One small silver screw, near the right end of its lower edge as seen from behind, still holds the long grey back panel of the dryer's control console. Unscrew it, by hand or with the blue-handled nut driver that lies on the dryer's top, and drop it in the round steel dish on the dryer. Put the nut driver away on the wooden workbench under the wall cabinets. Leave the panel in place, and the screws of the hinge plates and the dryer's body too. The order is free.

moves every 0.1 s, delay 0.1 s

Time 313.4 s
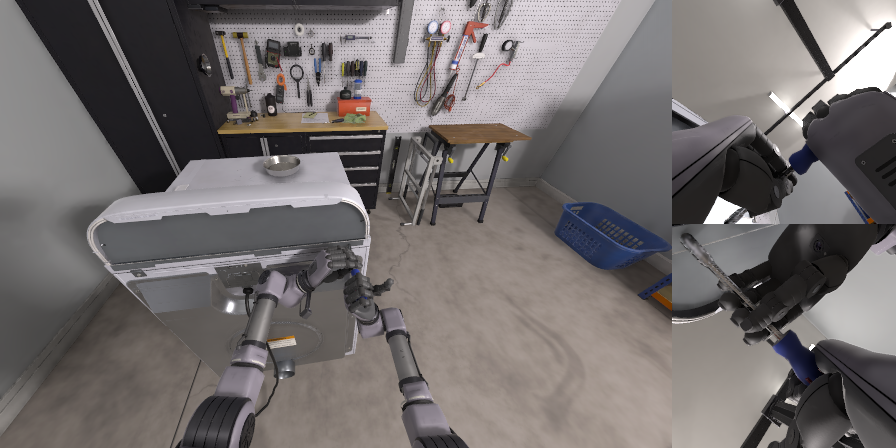C540 R522606326544410495410456498010t507516624i522541567m505539569r489535562l473537556e546641252 L514621346598503517497600500000t514453621i521449625m505453624r489452622l470444609e451629264 E500540

Rt508538491i500500492m500500490r500504497l500501500
Rt510538482i500500491m500500490r500503495l500500497
Rt509531480m500502493r500502493l500499494
Rt507525480i500500491m500504496r500502492l500499494
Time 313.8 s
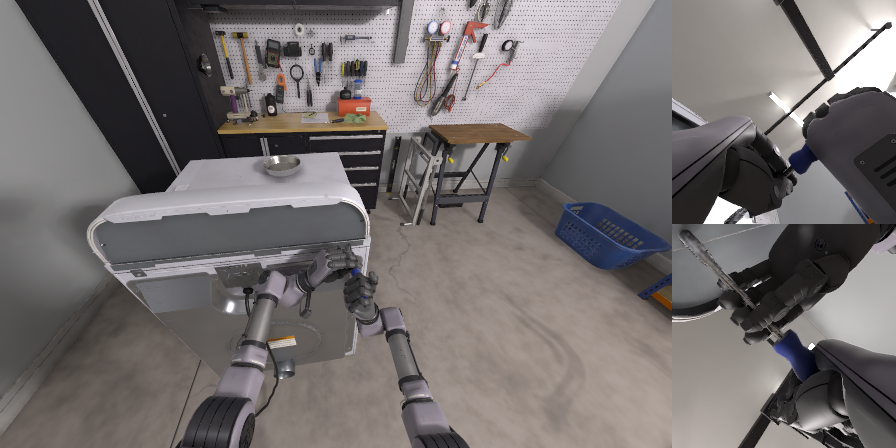C540 R522605326544410494410456497000t517557616i521541566m505536563r489535562l473537556e546640253 L514621346598503518497600499000t514453621i521449625m505453624r489452622l470444609e451629264 E500540

Rt506523480m500505499r500502491l500499494
Rt506522480i500501491m500507502l500500495
Rt506521481m500508504l500500497
hold
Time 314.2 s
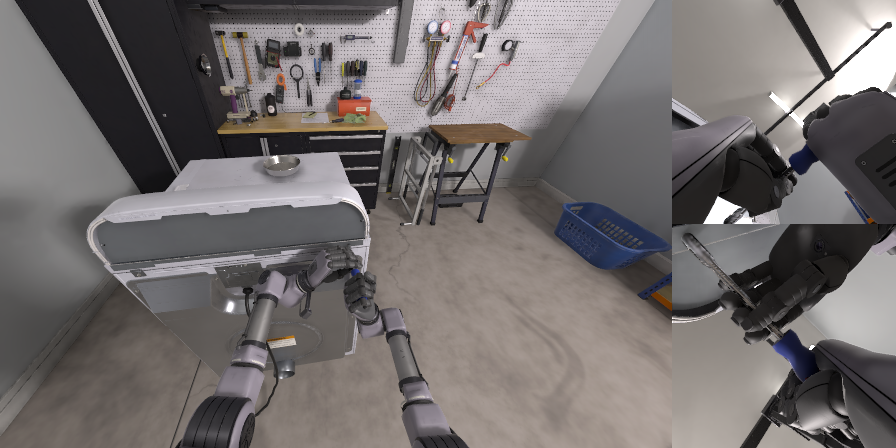C540 R522606326544410495410456498000t519562610i521541566m505536563r489534560l473536551e546641252 L514621346598503518497600499000t514453621i521449625m505453624r489452622l470444609e451629264 E500540

hold
R496492502509505480500
R486490501512505460500
R483493500514504450500
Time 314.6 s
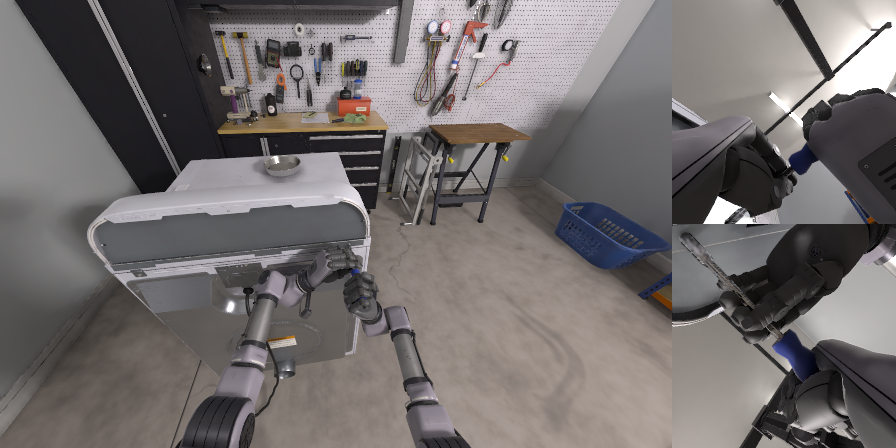C540 R519605326527404492404473497000t519563609i521541566m505536564r489534560l473536551e548642252 L514621346598503518497600499000t514453621i521449625m505453624r489452622l470444609e451629264 E500540

R481497500514503449500
R480500501514503449500t506520481i500502497m500505499r500505499l500501505 Li498523488
R480505501514504447500i500503496r499507504l500500506
R483510502515504445500t506521481m500503496l500501507
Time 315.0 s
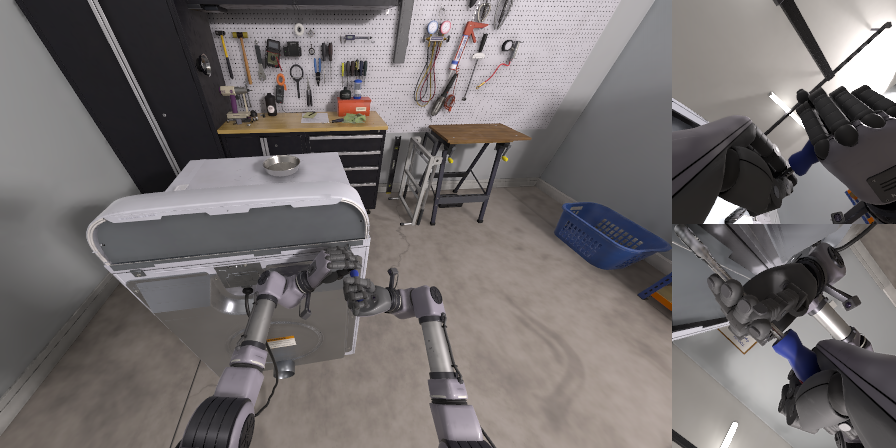C540 R508606324461410480409541496000t519563608i521539565m505537567r489533560l473536554e557642251 L514621346598503518497600500000t514453621i521450625m505453624r489452622l470443609e451629264 E500540

R483513502514502447500t506520481m500504496r499506501l500502505
R485517503513501447500i500503495r500504497l500502502
R488517504512500452500i500502494r500503495l500501497 Lr500506497
R494511504509500469500
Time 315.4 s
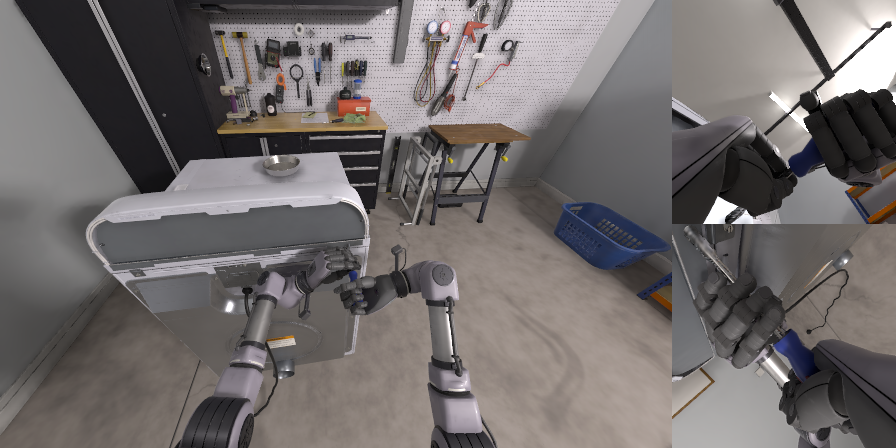C540 R500615323412462472460591505000t520565605i522541565m505538565r489536565l473537559e555639256 L514622346598503518497600499000t514454622i521450625m505454624r489452622l470443609e450629264 E500540

R497504504507499486500
hold
hold
Rt500503501i500502498m500504499r500503495l500499498
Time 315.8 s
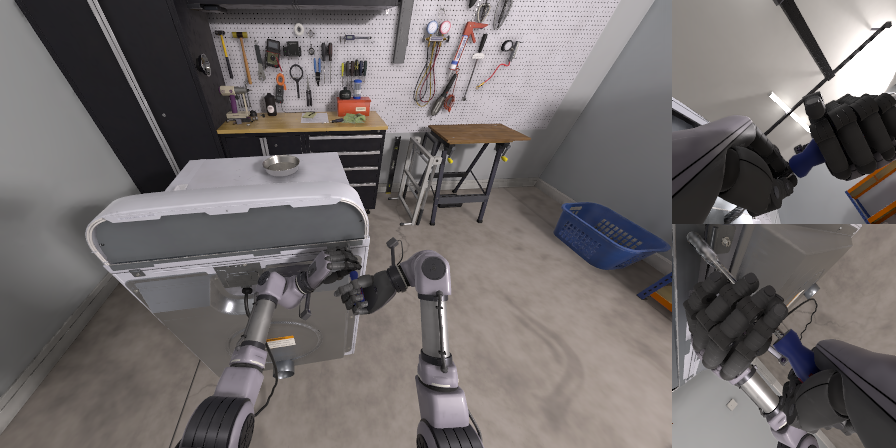C540 R499617323406481473478597509000t520565605i521540564m505537565r489535563l473537556e548636258 L514622346598503518497600499000t514454622i521450625m505454624r489452622l470443609e450629264 E500540

Rt493472515i500503497m500505499r500502493l500498496
Rt492469515i500503495r500502492l500498495
Rt492466511i500503495m500506500r500502491l500498495
R497499504504496500500t493468505i500504497m500507502l500499496
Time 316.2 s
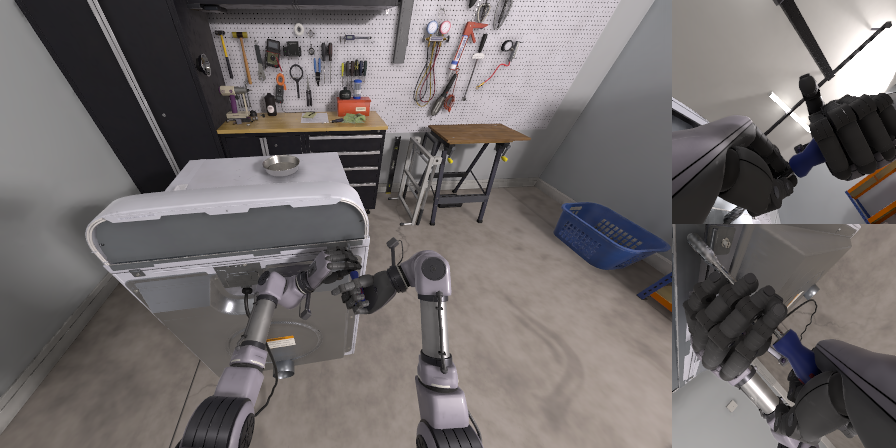C540 R499617323405481474478597509000t513539620i521539564m505537564r489534561l473535553e548636258 L514622346598503518497600499000t514454622i521450625m505454624r489452622l470443609e450629264 E500540

Rt495475502i500504498m500508503r500503494l500500498
Ri501505500r500503495l500502500
Rt499493500i501506501m500508504r500504497l499503502
Rm500508503r500504497l499504503
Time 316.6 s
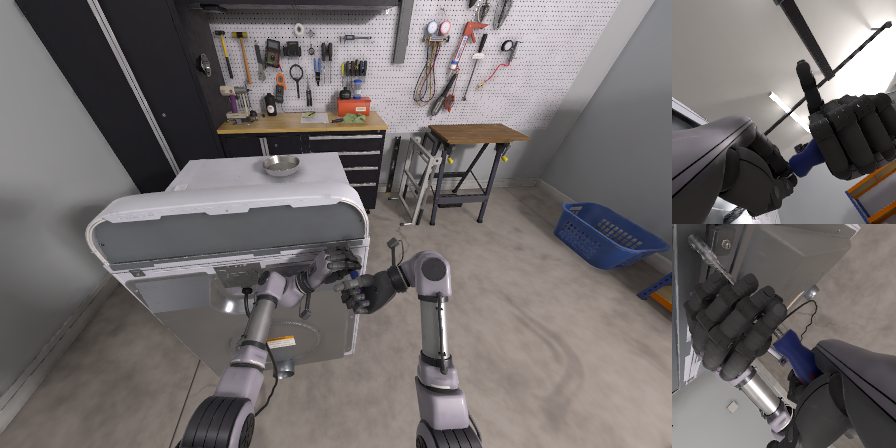C540 R499617323405482474479597509013t507510624i521539564m505537566r489533561l473536553e548636258 L514622346598503518497600499000t514454622i521450625m505454624r489452622l470443609e450629264 E500540

hold
hold
R498497508501506505500
R500493512497515514500
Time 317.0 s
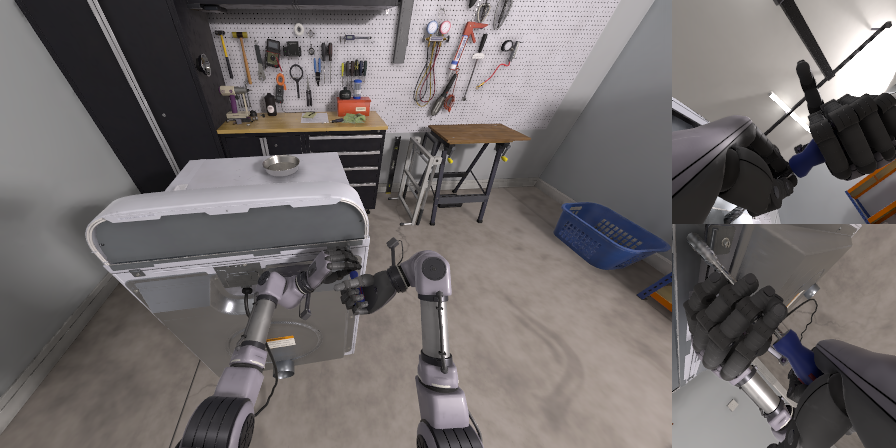C540 R499617323405480475477597509016t507508624i521540566m505538568r489535563l473538556e548636258 L514622346598503518497600499000t514454622i521450625m505454624r489452622l470443609e450629264 E500540

R504488512493514532500
R510483511491509548500
R518482510491504556500 Ll500501500
R523484509492501560500i500500492m500500491r500504496l501495497 Li498523487
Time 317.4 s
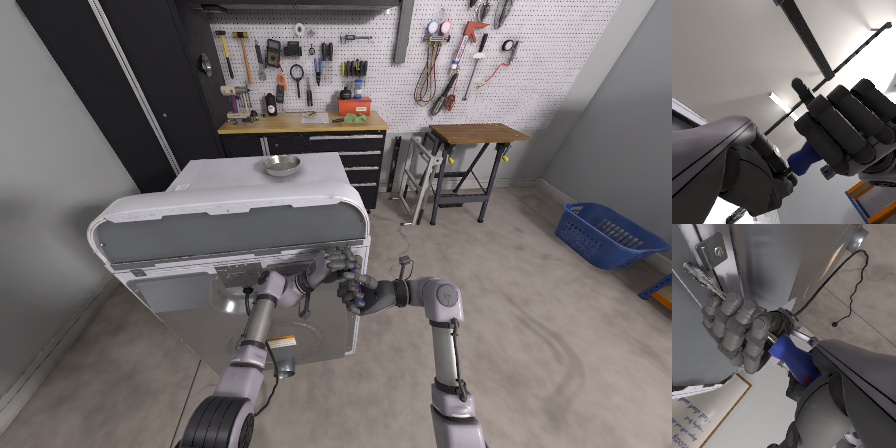C540 R502609326425434498434575504019t507508624i522542569m505541570r489535561l473539556e555645248 L514621346598503518497600499000t514453621i521450625m505454624r489452622l470443609e451629264 E500540

R526489509493500561500l501494498
R527493509493500562500i500500491m500500491r500503495l501494497 Ll500501500
R527499508494500560500i500500491r500503495l501497497 Ll500501500
R526503507496501556500i500501491l500501498
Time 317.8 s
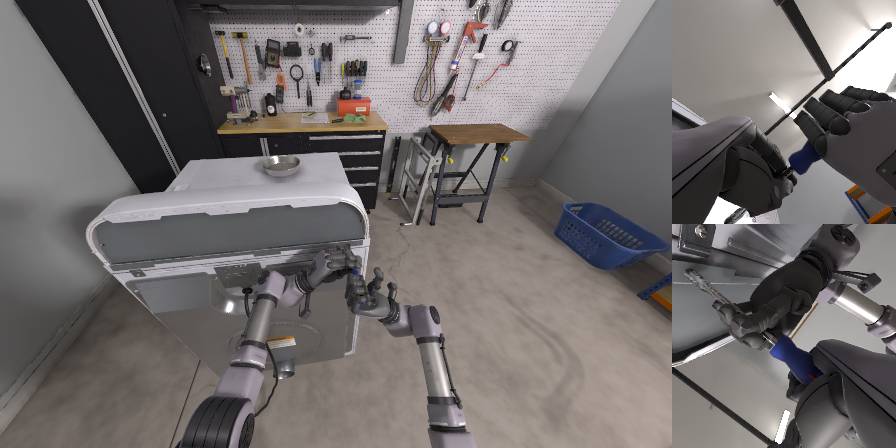C540 R515604329500400509400500499017t507508624i521541566m505539565r489536560l474533554e555649242 L514621346598503518497600500000t514453621i521449625m505454624r489452622l470444609e451629264 E500540

R518501501510505538500l499504500 Ll500501500
R510497496523511517500 Ll500502499
R508495497520511506500i500504498r500504498l499505503
Rr500505499l499505503
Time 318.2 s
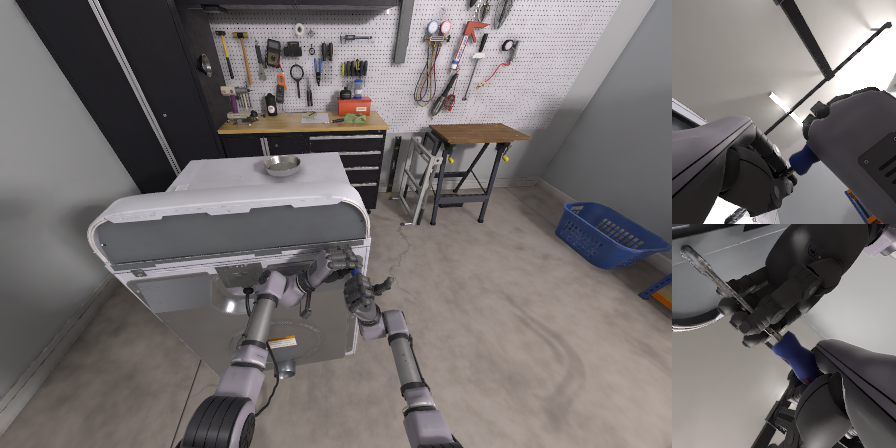C540 R522606327541409497409459498016t507508624i521540565m505539568r489534560l473535554e547643250 L514621346598503518497600499000t514453621i521449625m505454624r489452622l470444609e451629264 E500540

R506495502r500505499l499505502
Ri500502495l499503500 Ll499500500
Ri500501494m500501494r500503496l500501497
R506495503505507500500t503515500i500501492m500501492r500502494l500498495
